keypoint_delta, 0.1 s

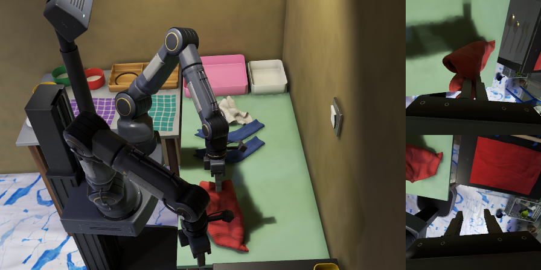R -75 1076 678, 0 100 0, 29 0 -96, 45. L -15 1188 1008, 1 95 -31, 2 -31 -95, 7. Base. Camera 1368, -4 68 73, 100 6 0

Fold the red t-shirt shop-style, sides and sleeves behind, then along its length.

R500500500 L499518530501497494501497485 B500500500
